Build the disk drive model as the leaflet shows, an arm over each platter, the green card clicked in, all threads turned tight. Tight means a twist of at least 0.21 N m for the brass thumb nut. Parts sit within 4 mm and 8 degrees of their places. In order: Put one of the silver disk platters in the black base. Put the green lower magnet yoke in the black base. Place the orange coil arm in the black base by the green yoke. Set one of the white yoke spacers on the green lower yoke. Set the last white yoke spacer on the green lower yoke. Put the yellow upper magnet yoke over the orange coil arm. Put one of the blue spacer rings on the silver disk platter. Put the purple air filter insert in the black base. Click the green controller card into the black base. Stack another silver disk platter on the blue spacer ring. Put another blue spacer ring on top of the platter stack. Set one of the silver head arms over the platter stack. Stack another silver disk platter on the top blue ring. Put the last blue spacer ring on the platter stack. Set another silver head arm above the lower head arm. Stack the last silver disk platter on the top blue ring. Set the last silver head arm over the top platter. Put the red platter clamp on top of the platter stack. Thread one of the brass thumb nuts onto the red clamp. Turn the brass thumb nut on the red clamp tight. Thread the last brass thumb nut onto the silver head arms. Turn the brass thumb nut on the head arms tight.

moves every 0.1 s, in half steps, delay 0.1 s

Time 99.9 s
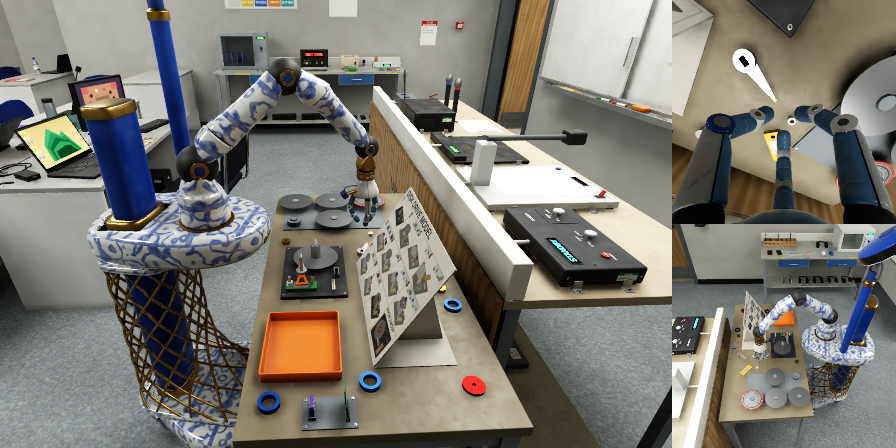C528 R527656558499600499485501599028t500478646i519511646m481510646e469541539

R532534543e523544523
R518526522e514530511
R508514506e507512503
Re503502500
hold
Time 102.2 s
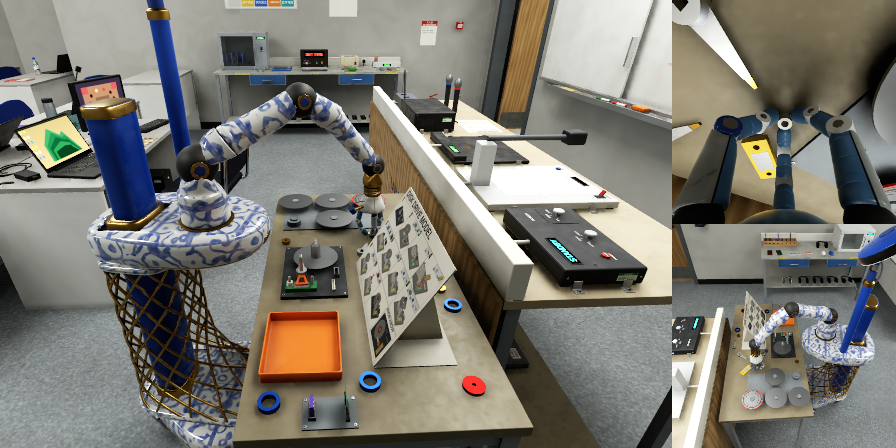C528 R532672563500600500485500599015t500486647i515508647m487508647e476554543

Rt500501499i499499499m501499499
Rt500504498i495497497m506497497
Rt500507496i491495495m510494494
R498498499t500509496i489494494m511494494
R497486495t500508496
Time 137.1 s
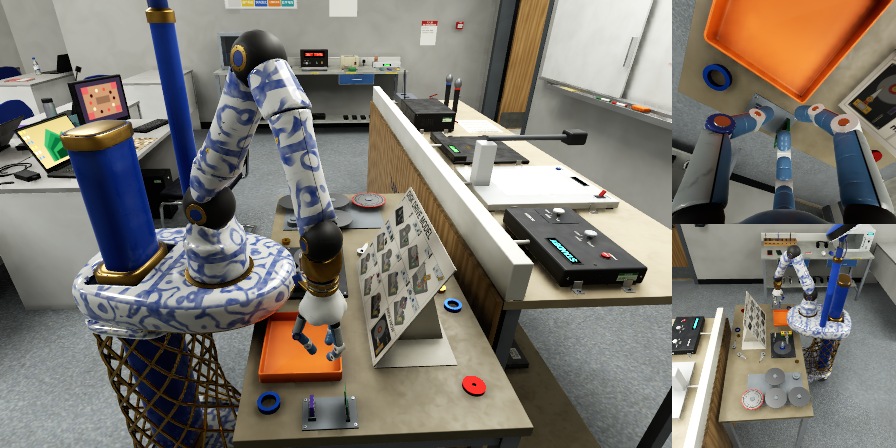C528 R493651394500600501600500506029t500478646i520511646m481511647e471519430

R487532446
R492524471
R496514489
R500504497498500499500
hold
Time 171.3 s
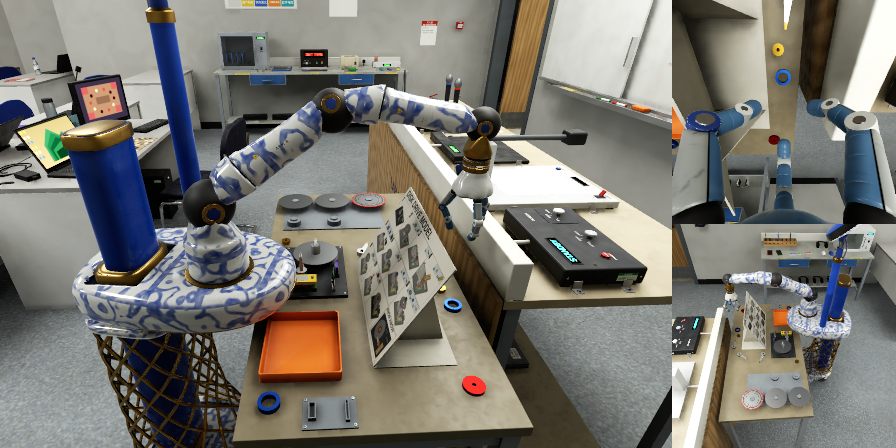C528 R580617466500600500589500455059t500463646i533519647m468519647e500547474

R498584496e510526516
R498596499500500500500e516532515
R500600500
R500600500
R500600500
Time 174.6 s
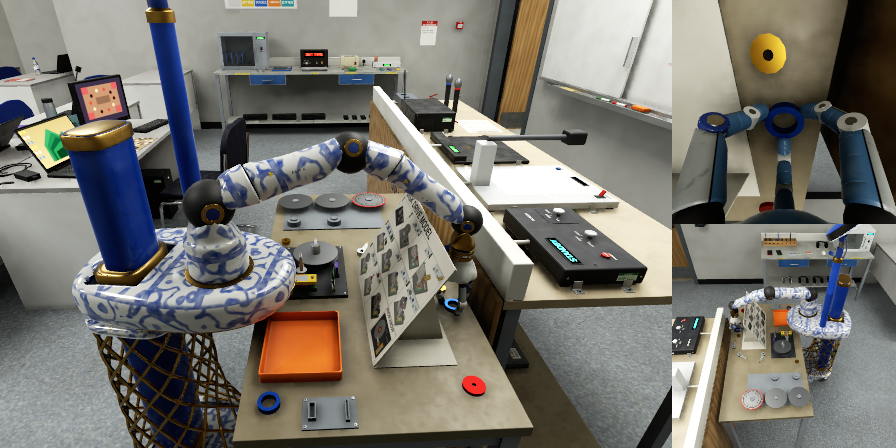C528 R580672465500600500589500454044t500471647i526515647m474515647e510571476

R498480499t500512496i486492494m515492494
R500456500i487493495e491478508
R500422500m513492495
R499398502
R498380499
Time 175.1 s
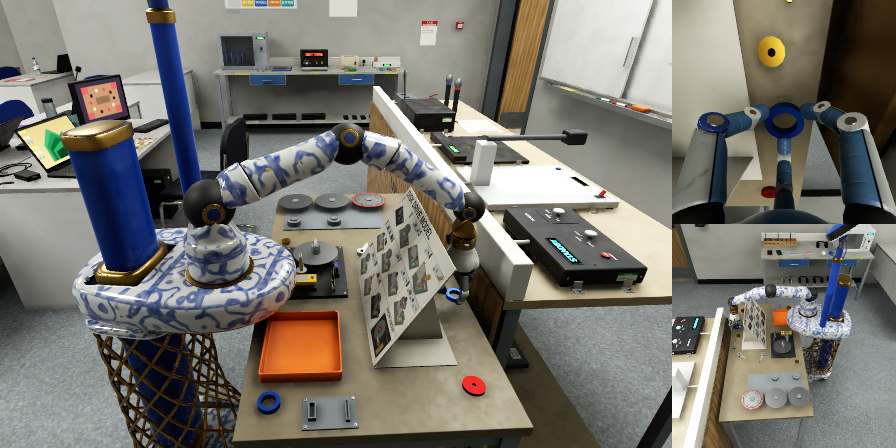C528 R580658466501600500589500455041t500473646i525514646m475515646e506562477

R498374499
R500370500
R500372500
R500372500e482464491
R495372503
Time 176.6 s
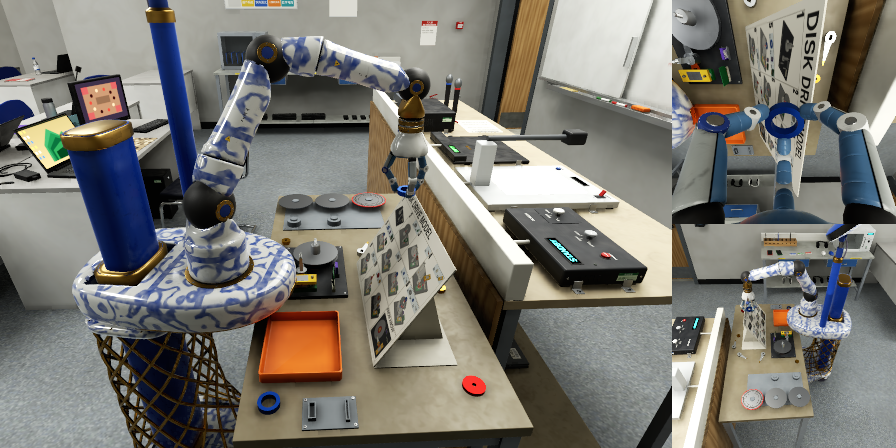C528 R537600492501600500589499455041t500473646i525514646m475515646e461518482

R394546559500502503500e430472485
R397552556e441478484
R400558551e452484487
R402564549e459488493
R404572549e468494502
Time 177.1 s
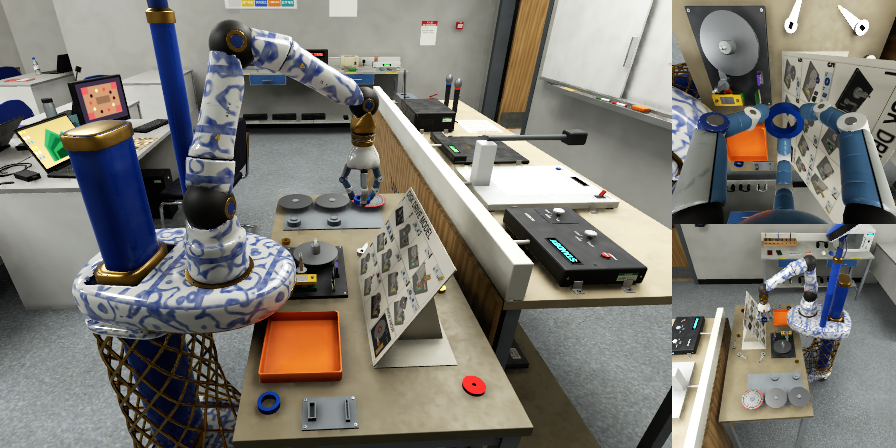C528 R513614504500600500589499454041t500473646i525514646m475515646e446513478

R410576546502500501500e476500511
R414582544e480506525
R419586540
R426592538
R437590531
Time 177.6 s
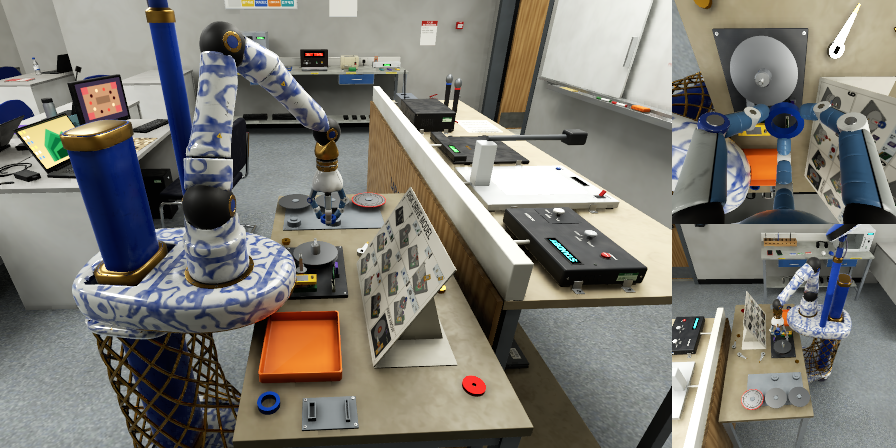C528 R489638516500600499589500454041t500473646i525514646m475515646e441516487

R457580522
R474568513
R491550505
R497536500
R500516500i487494495
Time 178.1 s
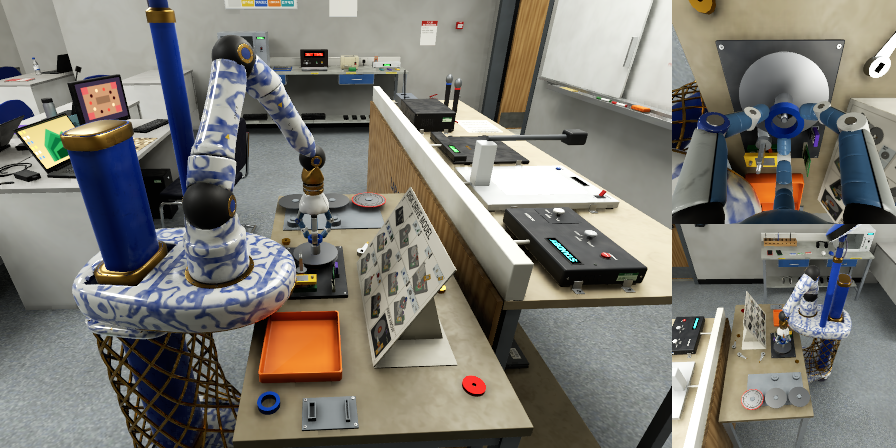C528 R485652518500600500589500454041t500473646i525514646m475515646e444522497

hold
hold
R500502500
R500506503
R500508503
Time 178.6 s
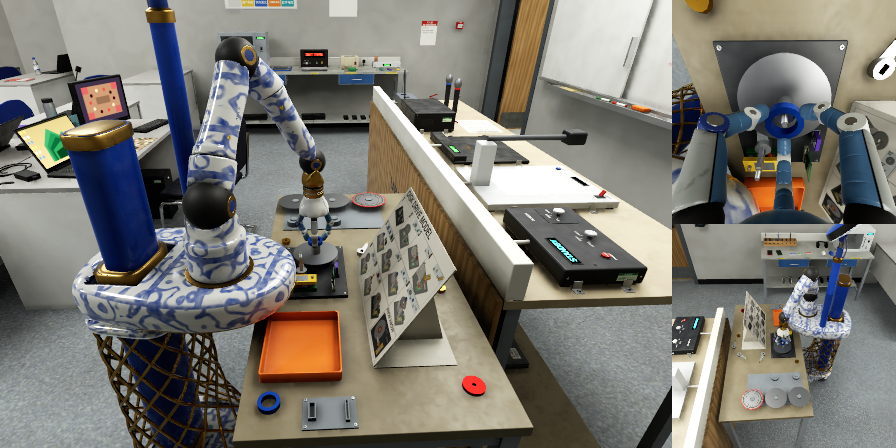C528 R484654518500600500589500454041t500473646i525514646m475515646e445523497

R500508500
R500508500
R500508500
hold
hold
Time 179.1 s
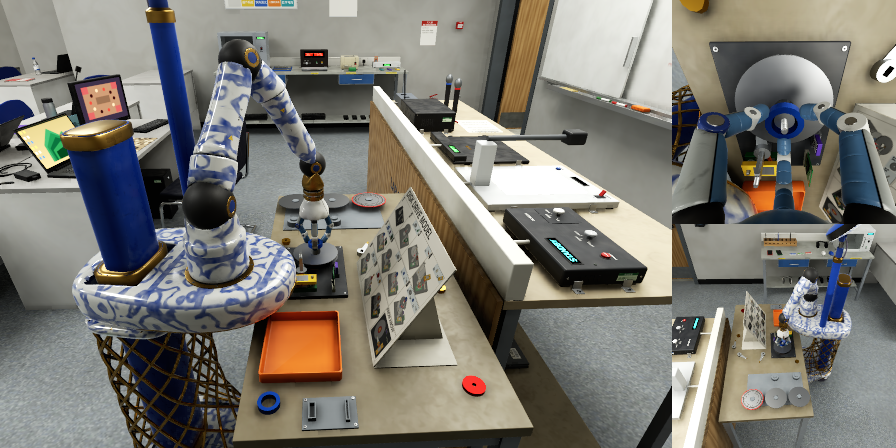C528 R484656518500600500589500454041t500473646i525515646m475515646e446524499

hold
R500514500
R500528500
R500532500
R500526500
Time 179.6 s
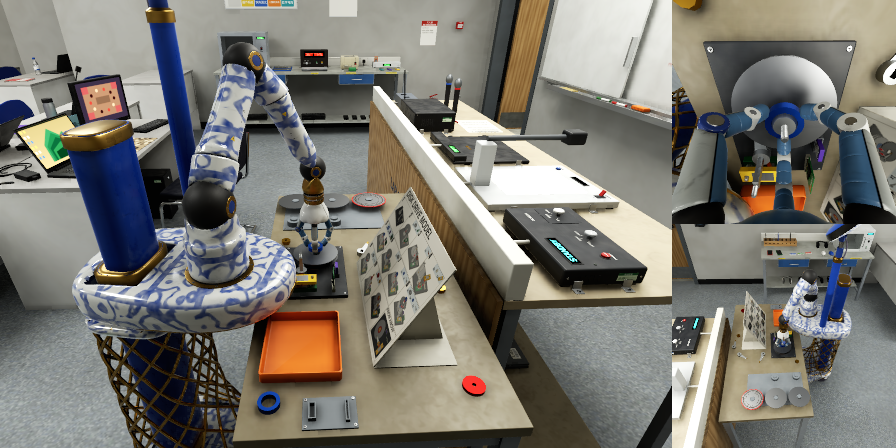C528 R484661518500600500589500454041t500473646i525515646m475515646e449526501

R500514500
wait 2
R500500500t500507498i490495497m510494497
Rt500502499i497498499m504498499
R500498500t500499500i501500500m499500500
R500496500t500499500i501501500m499501500
R500492500t500499500i501501500m498501500
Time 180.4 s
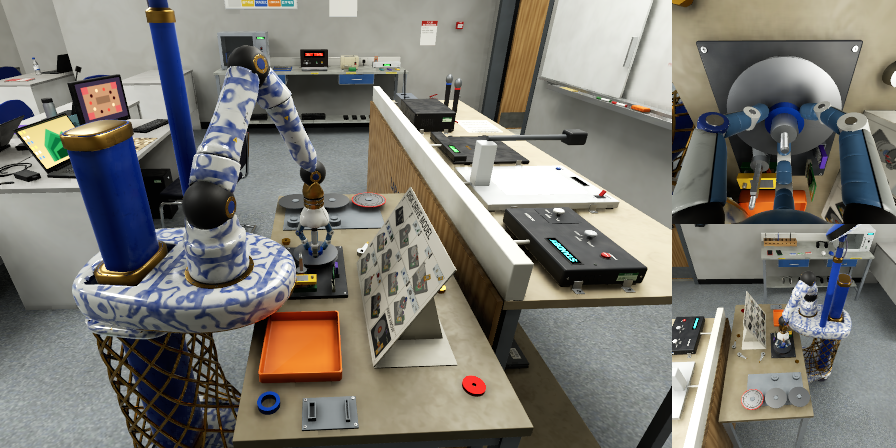C528 R484662518500600500589500454044t500471646i526515646m473516646e450527502

R500486500t500498500i502501500
R498472499t500494500i504502500m496502500
R498456499
R500438500t500496500e459470468
R500428500t500498500i502501500e457468463
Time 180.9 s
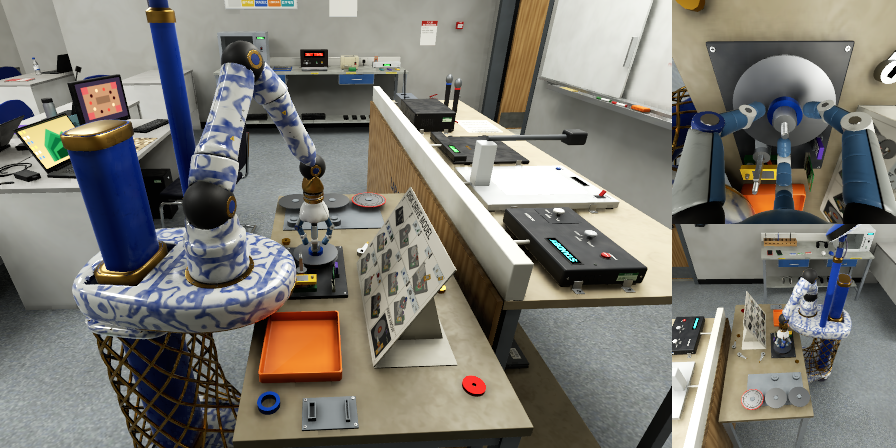C528 R484654518500600500589500454053t500465646i530517646m470517647e444522497

R500440500
R501460498
R501484498
R500494500
hold
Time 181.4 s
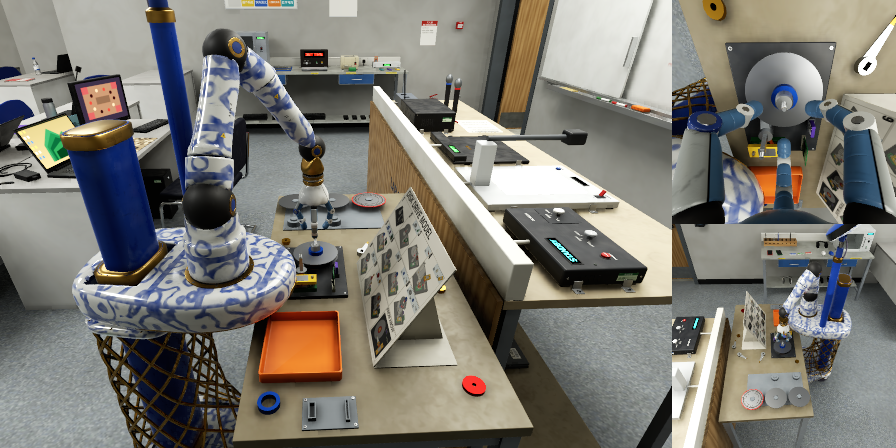C528 R484643518500600500589500454056t500464646i531518646m469518647e440518491

hold
hold
B499502500
B497505500
B494510500
B492514500
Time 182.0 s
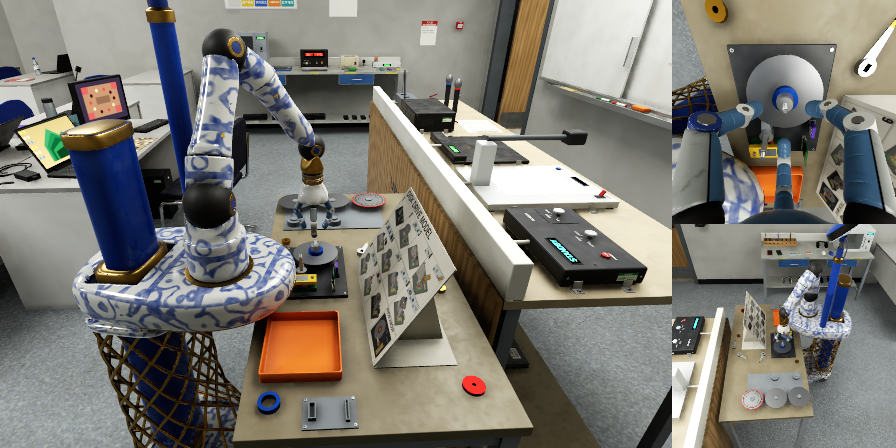C528 R484643520500600500589500454056t500464646i531518646m469518647e439518494

B490518500
B488522500
B485526500
B484528500
B483530500
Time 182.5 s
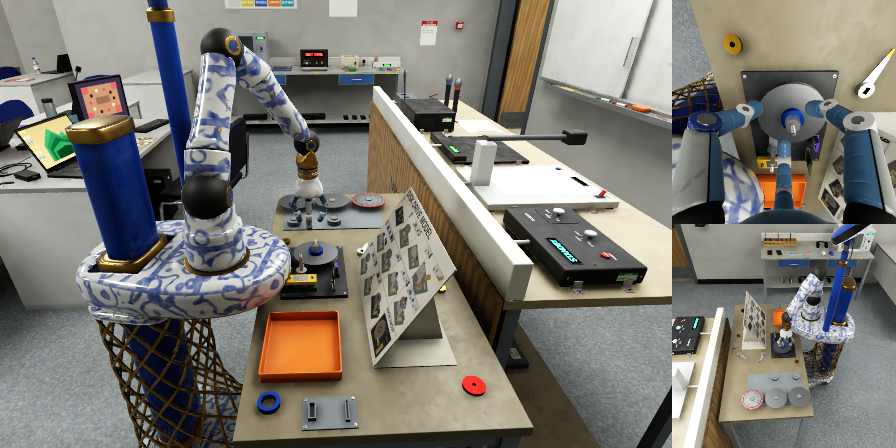C528 R479643533500600500589500454056t500464646i531518646m469518647e434518506

B482533500
B480535500
B479536500
B479536500
B479537500
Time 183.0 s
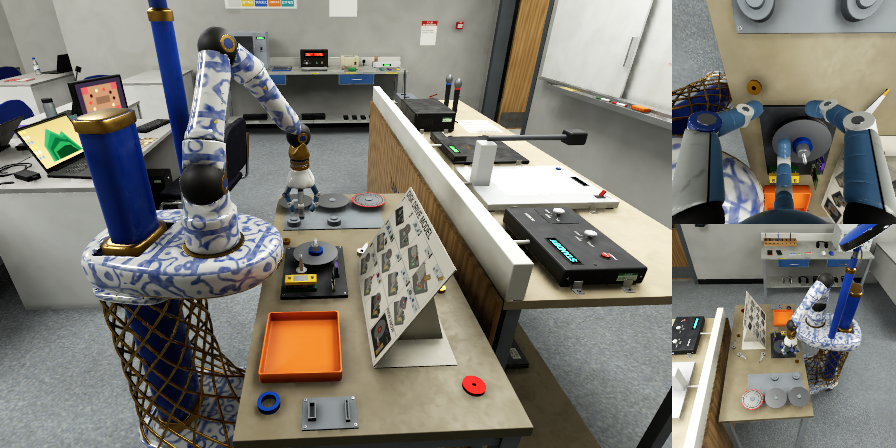C528 R471643552500600500589500454056t500464646i531518646m469518647e427518526

B480536500
B480535500
B481533500
B482531499
B484529500
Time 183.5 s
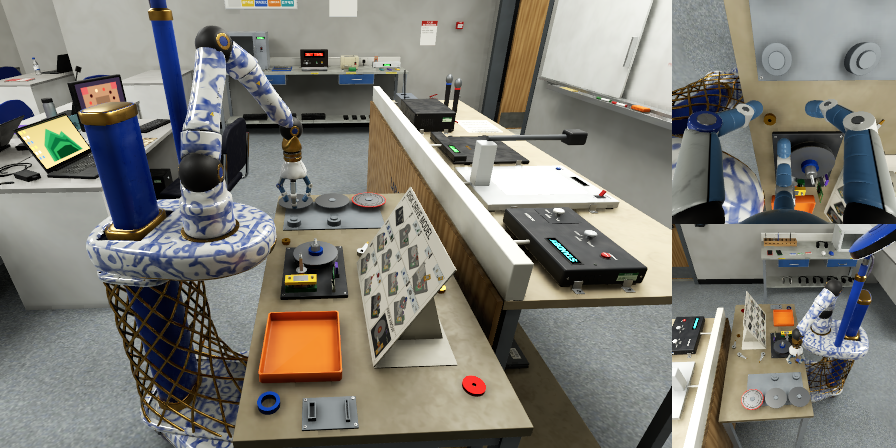C528 R463643573500600500589500454056t500464646i531518646m469518647e420518545

B485527500
B487524500
B489519500
B491515500
B494511500
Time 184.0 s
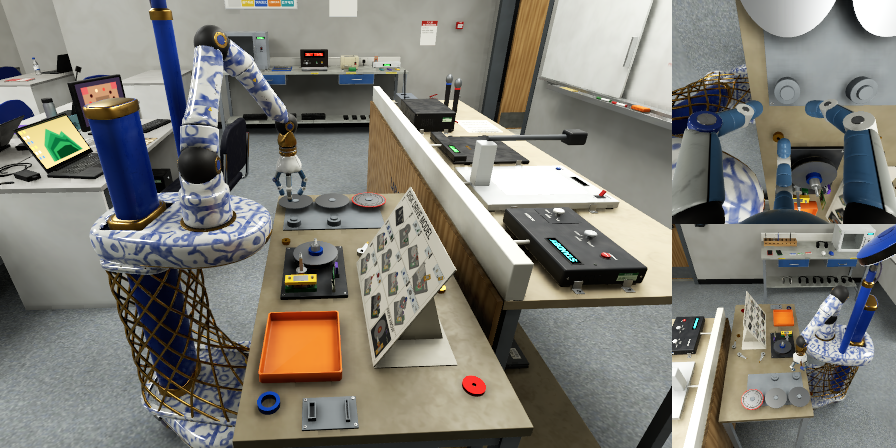C528 R459643584500600500589500454056t500464646i531518646m469518647e415518557

B496507500
hold
hold
hold
hold
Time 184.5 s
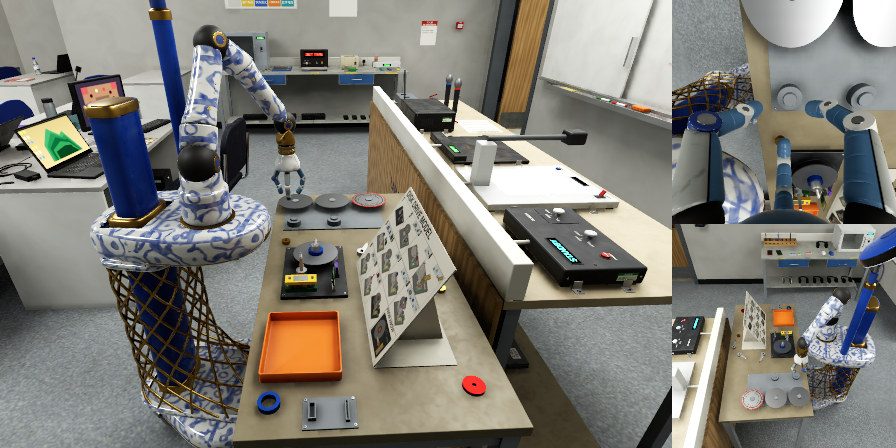C528 R459643586500600500589500454056t500464646i531518646m469518647e414518559

hold
hold
R501500498
R513504490t500505500i496498500m504498500
R527508478500502500500
R554514458500508500500i496498500m504498500
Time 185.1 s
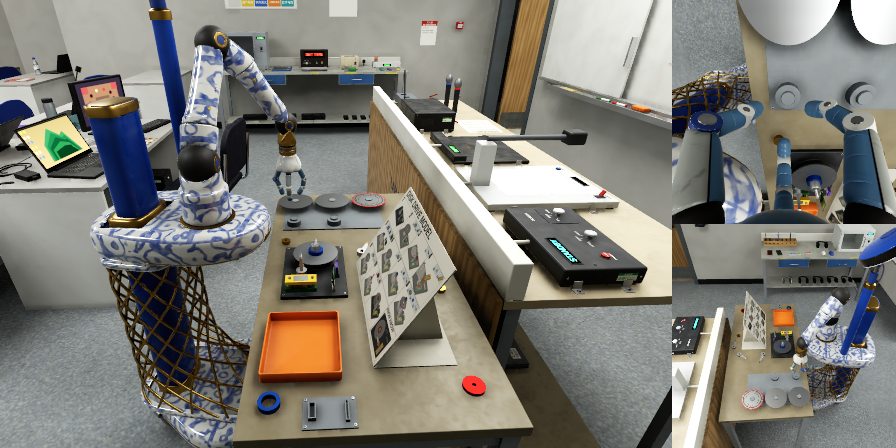C528 R463645583500600500588500453048t500468646i528516646m472516647e416518559

R574520439500516500500
R591526424500524500500t500507498i491495497m509495497
R596528421498526499500t500501500i499499500m502499500
R599528415498526499500t500506499i493496498m507496498
R597526414500526497500t500498501i503501501m497501501
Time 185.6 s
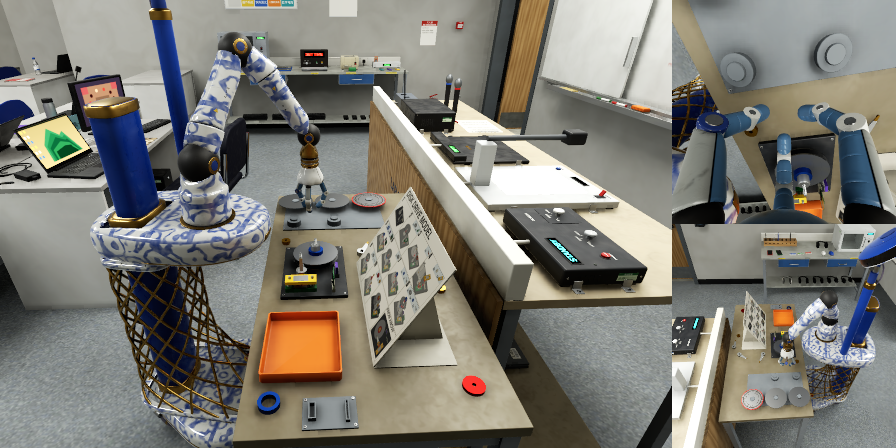C528 R484651565499600500578500437038t500472646i523514645m477513646e435524560

R597524411501528498500i502501501e580536492
R597524411500528500500
R596524412498526499500i502501501
R594526414500524497500m499501501
R585524422500516497500
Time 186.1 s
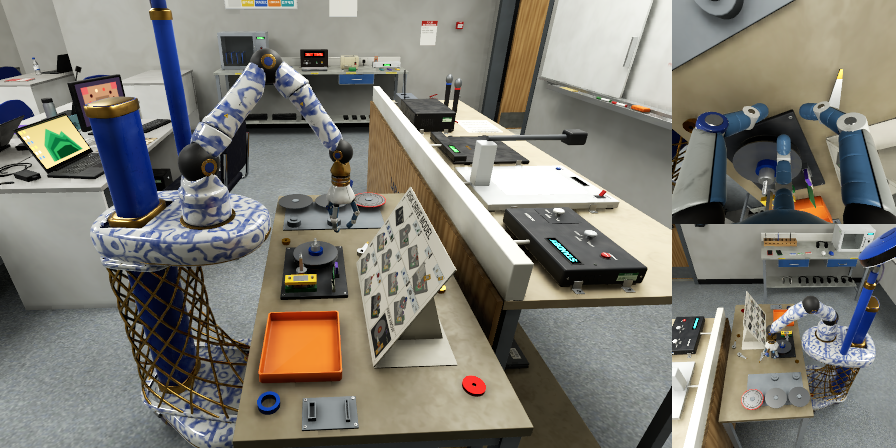C528 R510658543499600500560501420042t500471646i525515646m475514646e456535556

R571522437
R549518457
R530514475
R512508489
hold
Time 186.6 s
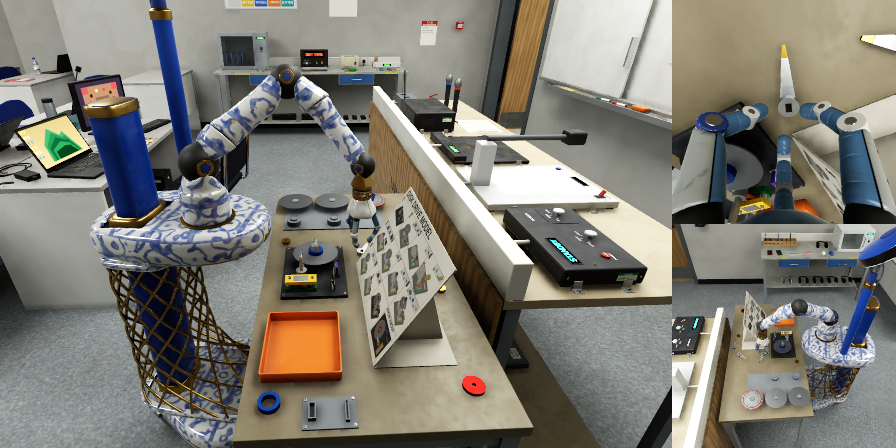C528 R522662533500600500558500419043t500471646i525515646m474515647e467543551

hold
hold
hold
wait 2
R500498503
hold
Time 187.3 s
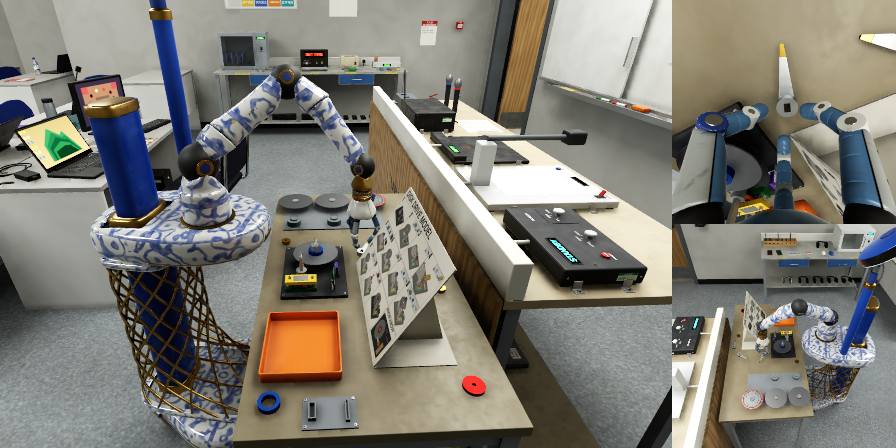C528 R521662533500600500558500419043t500471646i525515646m474515647e466543552

hold
hold
R502514497500504500500
R504526495500506500500
R505538497500506500500
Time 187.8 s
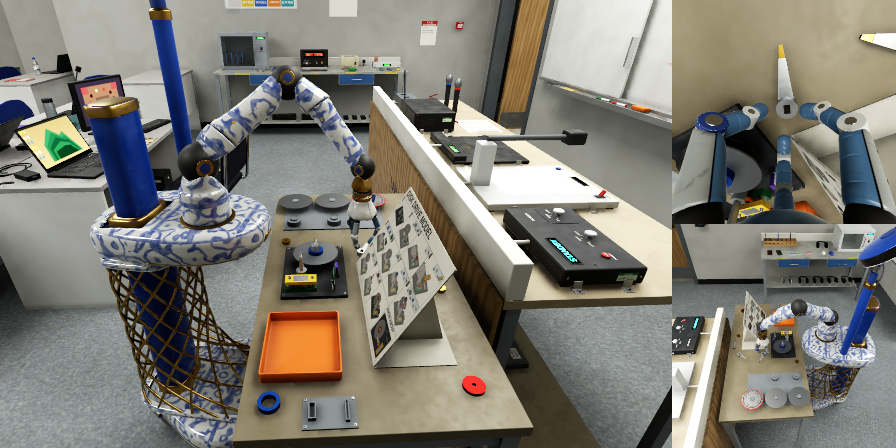C528 R522665533500600500556500417043t500471646i525515646m474515647e468544552

R504542498500506500500
R501538498
R500528500
hold
R498504499
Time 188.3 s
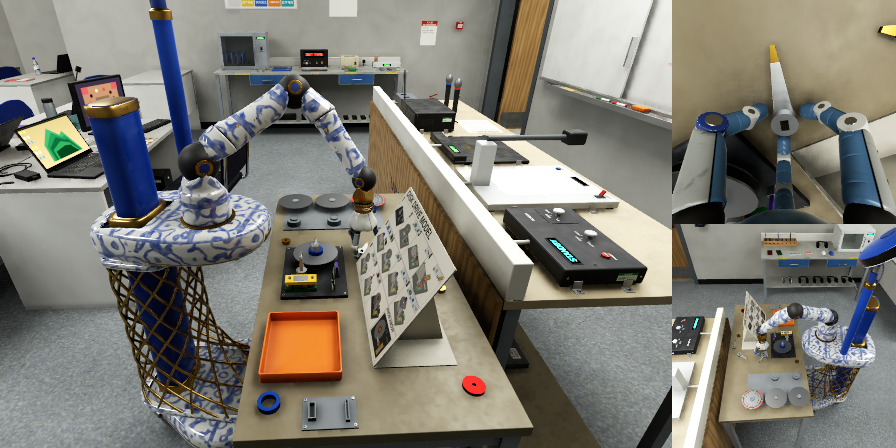C528 R522672532500600500554500416043t500471646i525514646m474515647e471549551

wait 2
Rt500504500i496498500m504498500
R500502500
Rt500504500i496498500
Rt500504500i496498500m504498500
Rt500504500i496498500m504498500
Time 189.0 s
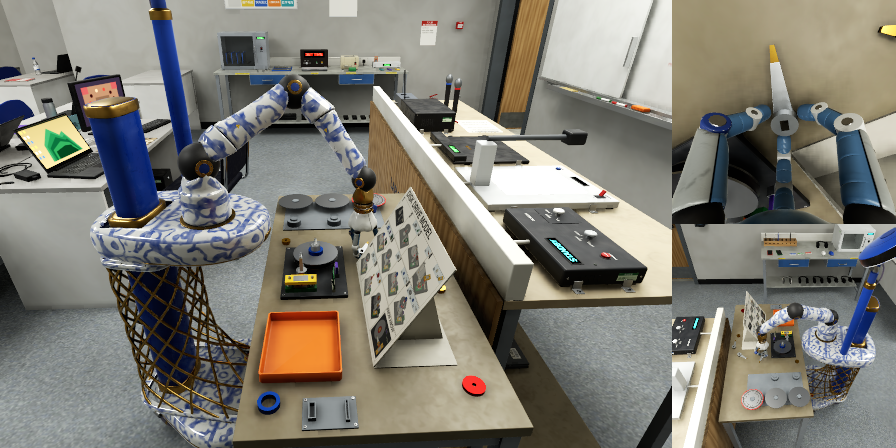C528 R522672532500600500554500416035t500475646i522513646m477513646e471549551

Rt500504500i496498500m504498500
Rt500504500i496498500m504498500
Rt500501500i499499500m501499500
R498502499t500504498i494496497m506496497
R498498499t500508496i489493494m511493494
R494480498t500510495i486492493m514492493
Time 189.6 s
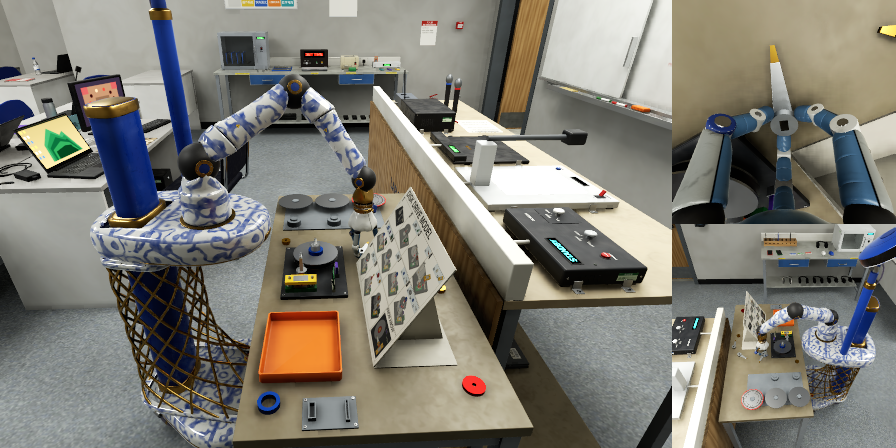C528 R522672532500600500554500416027t500479646i519510646m480511646e471549551

R488456493i487493494m513493494e478468503
R463432476500496500500t500509496e461442492
R436420459500492500500e446422478
R415418443500484500500e436412462
R409424435500476503500
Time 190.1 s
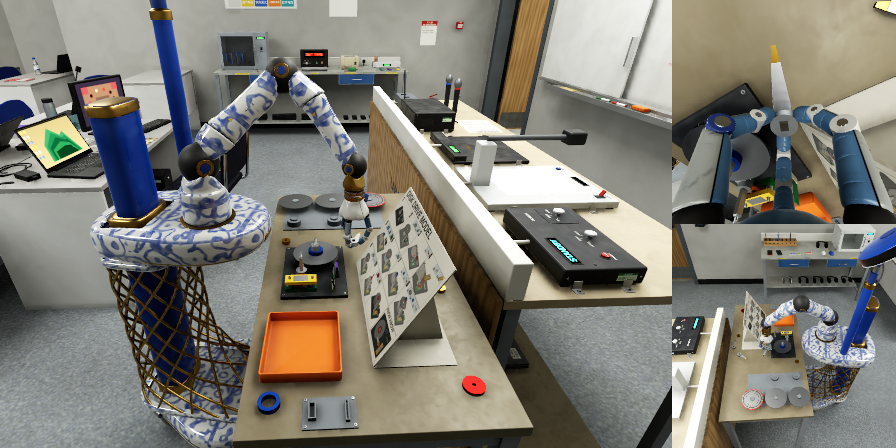C528 R511656525501600500559499419026t500479646i518510646m481511646e460533547

R407432428500474503500
R405440424499472502500
R401452419499472502500
R401464416498472503500
R412488422499478504500
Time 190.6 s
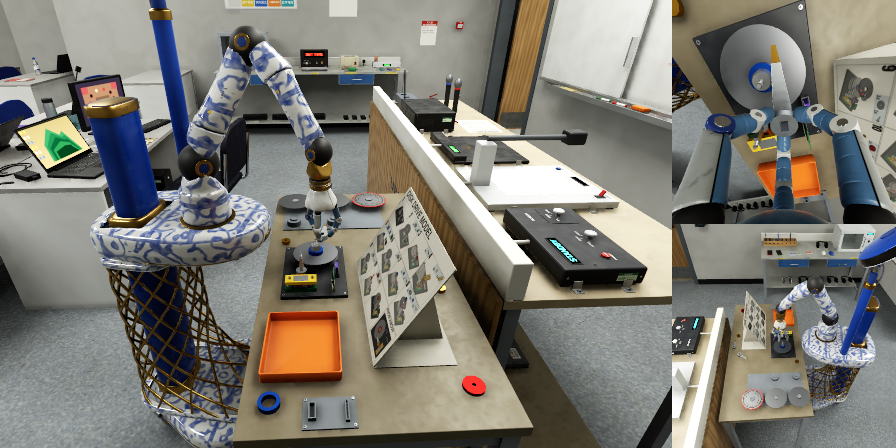C528 R487642505502600500577499436026t500479646i518510646m481511646e442516530

R426510433499484504500
R452524457
R475526477499496502500
R490516490
hold
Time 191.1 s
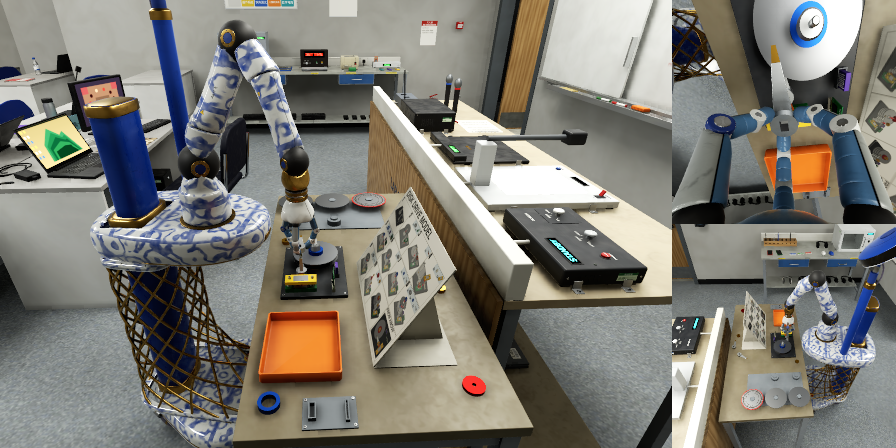C528 R475646494500600500582500443026t500479646i518510646m481511646e442515523

hold
hold
R503504502499500502500
R506506505499498502500
R506508505
R502508501
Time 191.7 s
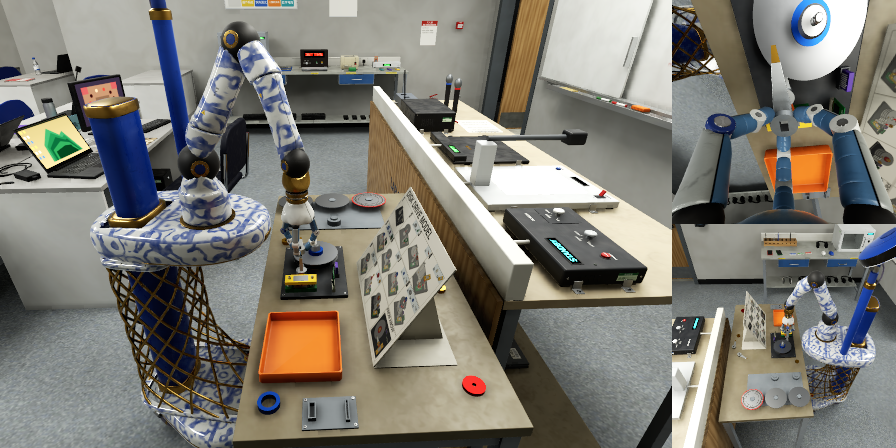C528 R476647495499600500582500443026t500479646i518510646m481511646e443516524

R500510500m513494494
R500510500
hold
hold
hold
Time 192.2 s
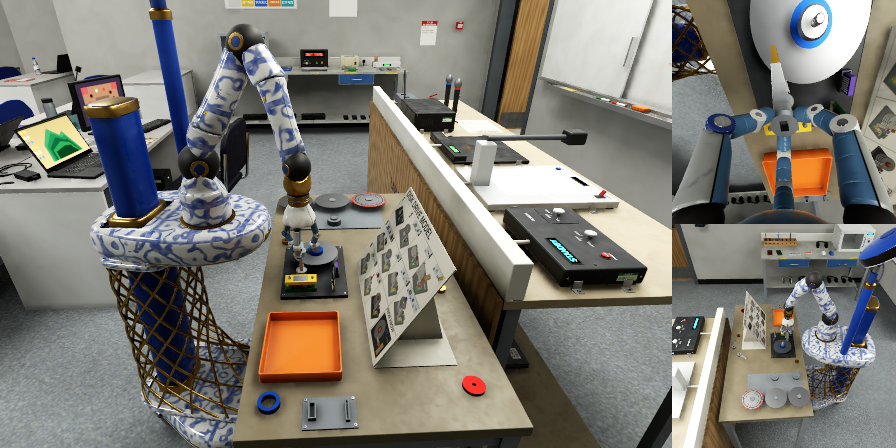C528 R476649495499600500582500443026t500479646i518510646m481511646e445516523

R500508500
R500514500
R500514497
R500510500
R500510500
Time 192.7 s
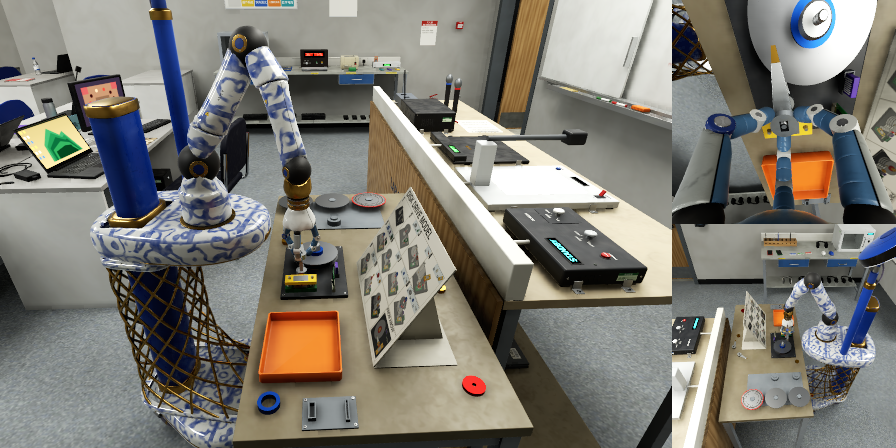C528 R476652495499600500582500443026t500479646i518510646m481511646e448518522

R500510500
hold
hold
hold
R500510500
R500522500e522512495
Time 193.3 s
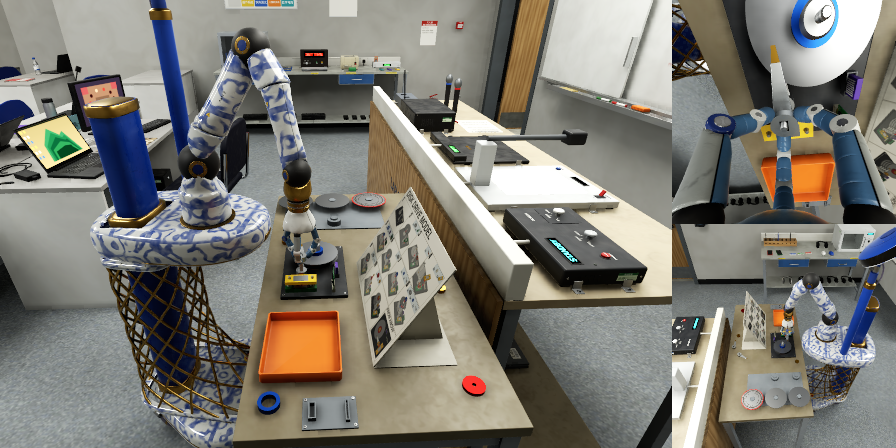C528 R476654495500600500582500443026t500479646i518510646m481511646e450519522

R500534500e530518488
R500538500e531520481
R500532500e525518482
R500520500e517510485
R500508500e507504491
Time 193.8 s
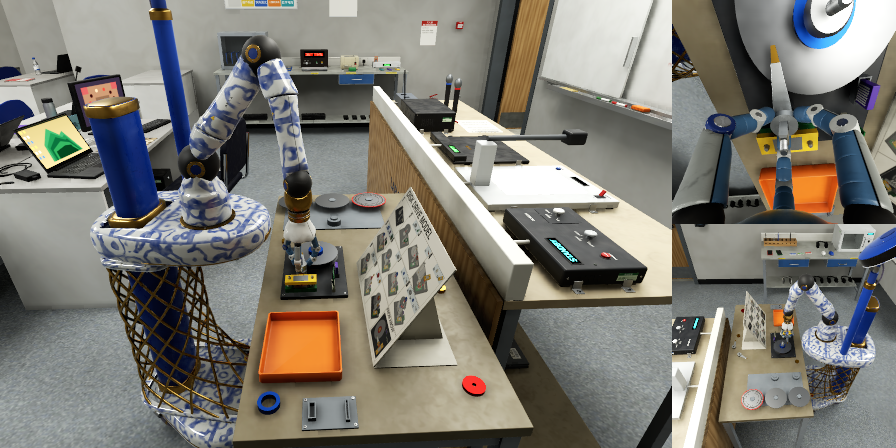C528 R476661495499600500582500443026t500479646i518510646m481511646e457523518

R500502500e501500496
Re500502497
hold
Rt500506498i490495496m510496496
Rt500502499i496498499m504498499
R500500500t500499500i501500500m499500500
R500498500t500499500i501501500m499501500
R500496500t500498500i502501500m499501500
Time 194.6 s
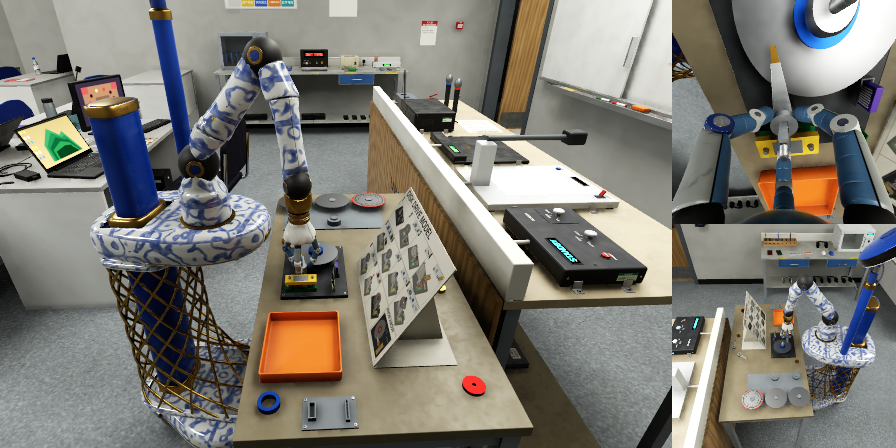C528 R476662495500600500582500443030t500478646i520511646m479512646e456523518

R500492500t500498500i502501500m498501500
R500486500t500494500i505503500m495503500
R500472500t500488500i510506500m490506500
R499456502t500484500i514508500m486508500
R502440507t500482500i516510500m484509500
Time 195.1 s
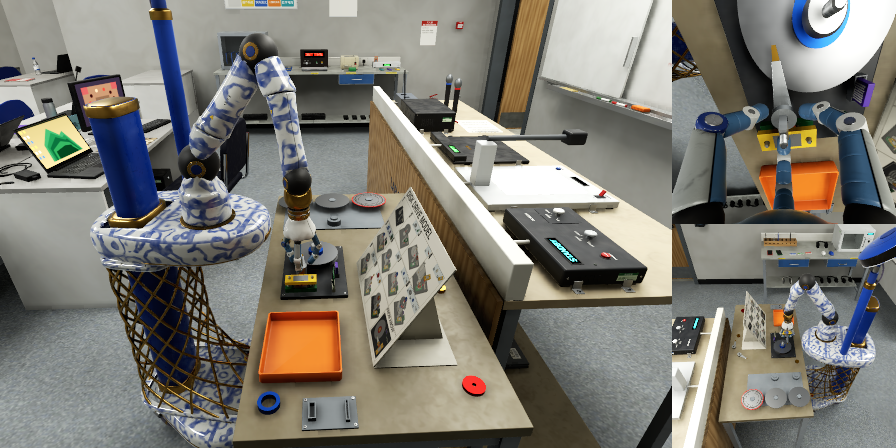C528 R476656495500600500582500443052t500466646i529516646m470517646e451520521

R505432517500500500500t500481500i517510500m483510500
R514440550t500481500i517510500m483510500
R521456583500498500500t500482500i517510500m483510500
R521474611500494500500t500482501i517510500m484510500e459490552
R514486624500490500500t500483501i516509500m484509500
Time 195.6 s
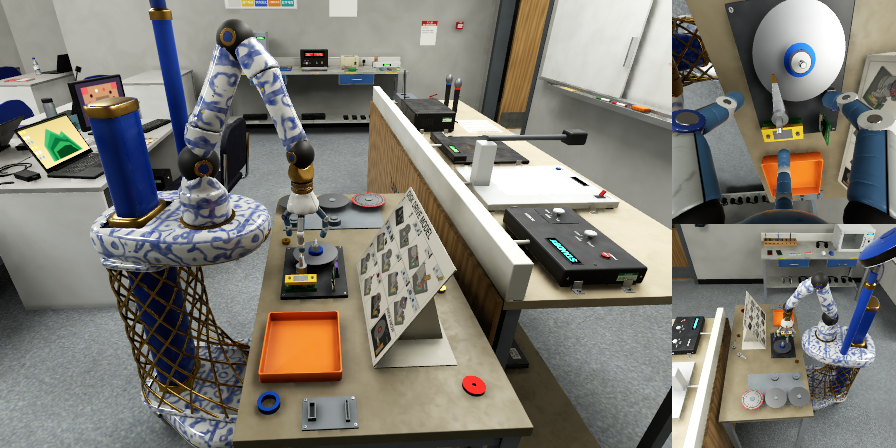C528 R480643510500600500583499445110t500437647i554531647m445532647e437514531

R504496629502488501500t500481500i516509500m484509500
R497502628502486501500t500488500i512507500
R490508628502488501500
R486512630503488500500t500498500i502501500
R482512629503488500500
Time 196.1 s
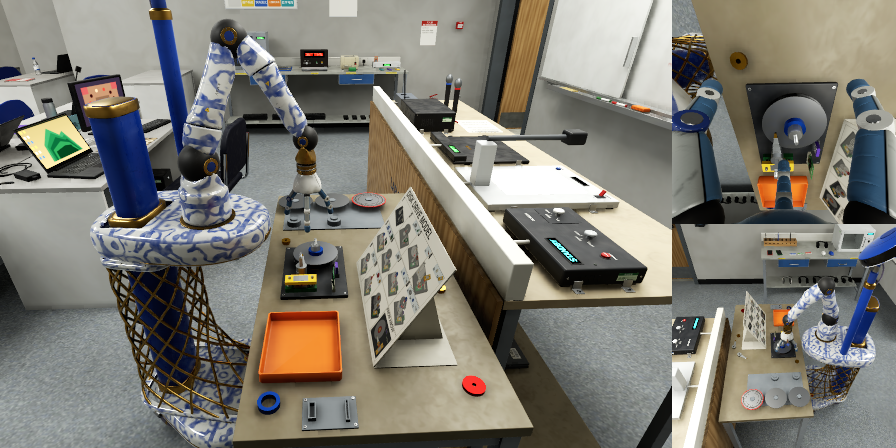C528 R478643544500600499589500454142t500419647i571541647m429541647e431515544

R479514626503488500500
R477516625503488500500e479520558
R473518624503488500500
R470518624502488501500
R470520624502490501500
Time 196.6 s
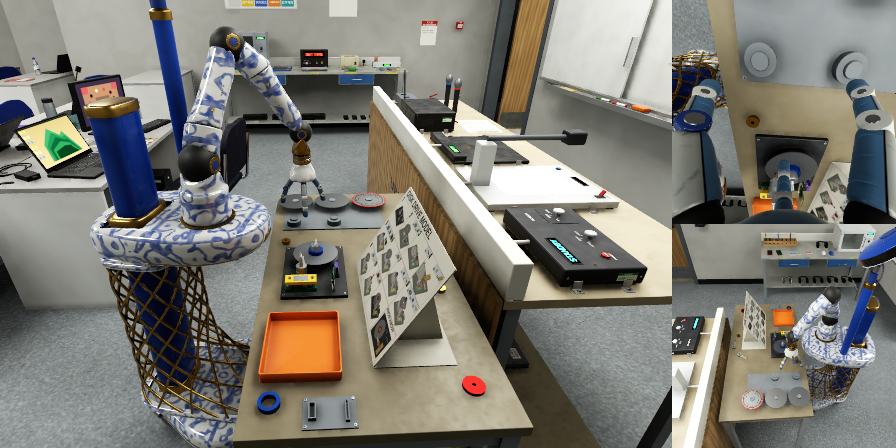C528 R471648576500600499593500464142t500418647i571541647m429541647e425520559

R469522626503494500500
R468522623
R467522622
R468524620
R471526607e479548555
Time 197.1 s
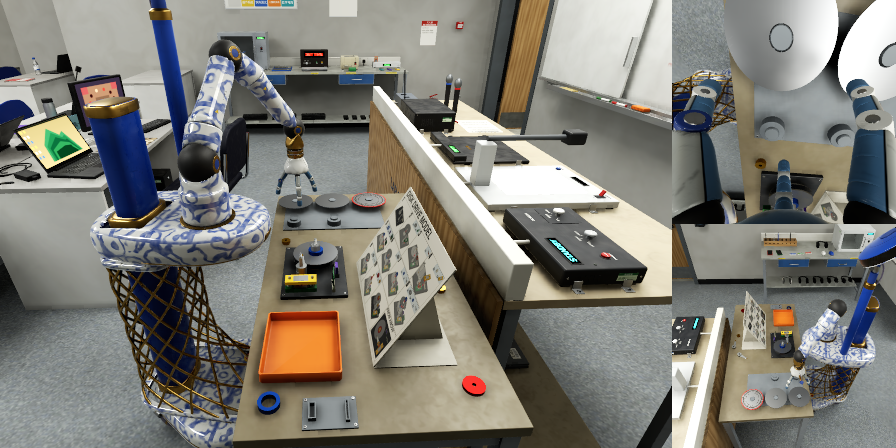C528 R462653608500600499594499466142t500418647i571541647m429541647e419531575

R479524588e482544545
R485520560e491532531
R493516535
R498508516
hold
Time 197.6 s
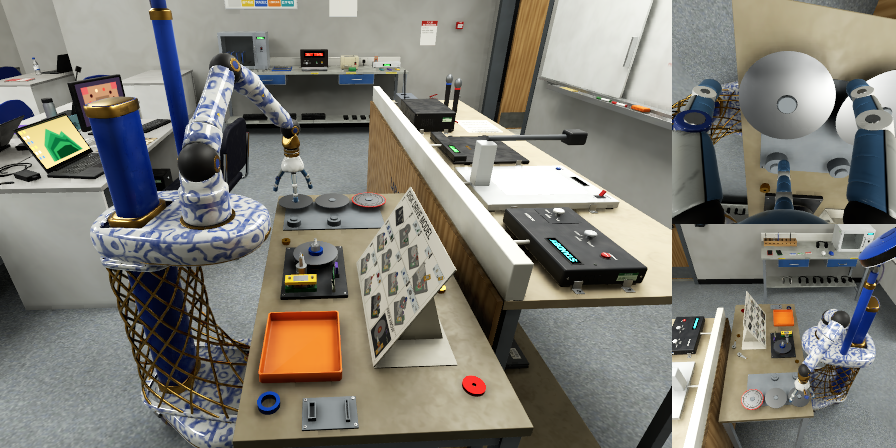C528 R459658622500600499594500466142t500418647i571541647m429541647e416538583

hold
hold
hold
R503512500
R506524499
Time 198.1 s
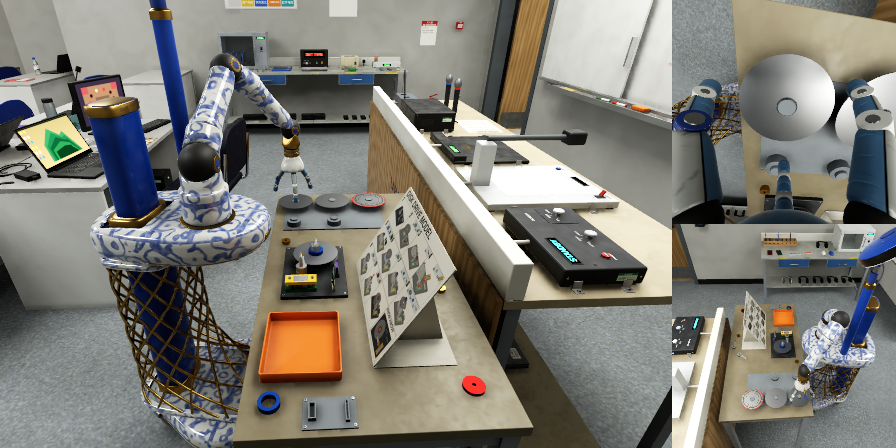C528 R459660622500600500594500466142t500418647i571541647m429541647e416539583

R506540499
R504544501
R502538501
R500526500
R500514500
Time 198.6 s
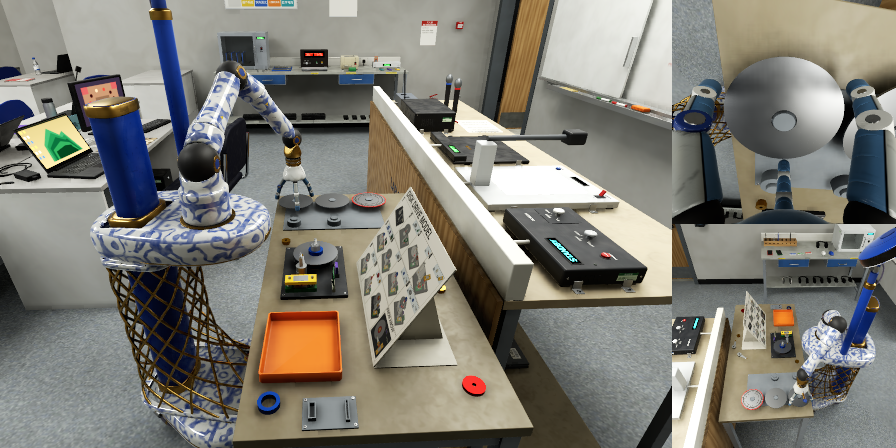C528 R460669622500600500594500466142t500418647i571541647m429541647e419544586

R500504500
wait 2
R498500499t500506500i495497500m505498500
Rt500511500i491495500m509495500
R500502500t500503501i495497502m504498502
Rt500507502i490494503m510494503
